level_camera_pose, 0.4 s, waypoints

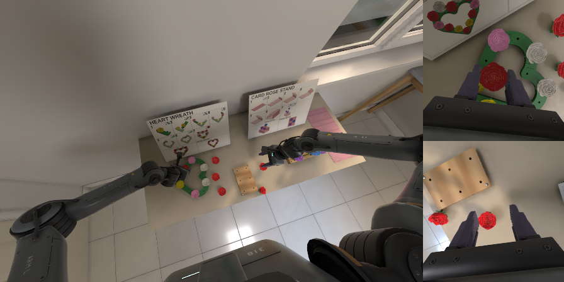R 286 786 192, -30 95 -1, -5 0 100, 57. L -148 810 146, 14 94 32, 92 0 -40, 44. Base. Camera 893, 0 93 36, 100 0 0
R572696298470595499495500600057 L463703287514594532592500460044 B500500500

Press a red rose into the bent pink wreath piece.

R571696298 L461708293514594532592500460034
